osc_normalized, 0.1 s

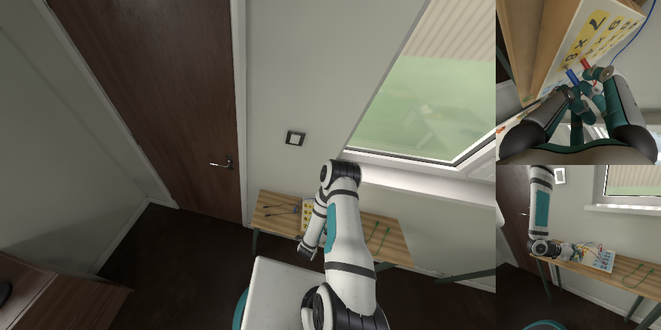R 482 -102 80, 74 -42 -52, 41 -32 85, 13, tips 0 28 100, 23 -8 147, 8 1 142, -8 2 142, -23 -8 147. Base. Camera 19 207 1016, 65 17 -74, 25 -97 0

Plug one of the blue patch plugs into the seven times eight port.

[-0.002, 0.001, -0.007, 0.000, 0.000, 0.000, 1.00, 0.000, 0.000, 0.000, 0.000, 0.000, 0.000, 0.000, 0.000, 0.000, 0.000, 0.000, 0.000, 0.000, 0.000, 0.000, 0.000, 0.000, 0.000]
